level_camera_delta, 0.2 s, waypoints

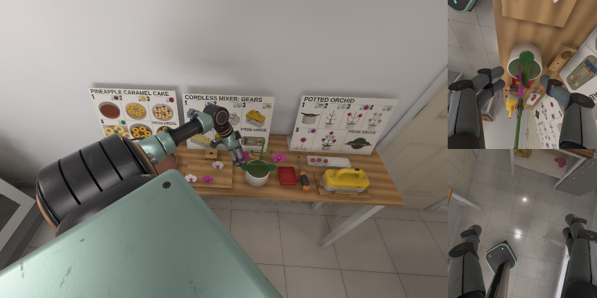R 568 193 -248, 46 89 0, 22 -12 -97, 126, tips 0 -75 146, 12 74 147, -12 74 147. L 71 666 520, 43 90 -5, -2 7 100, 55, tips 0 37 145, 12 -36 146, -12 -35 146. Base. Head 50 50. Camera 833, 0 77 64, 100 0 0

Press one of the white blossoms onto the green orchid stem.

R500500500t500500500i500500500m500500500 L475506501505504505501t500501500i500499500m500500500 B500500500 E499500
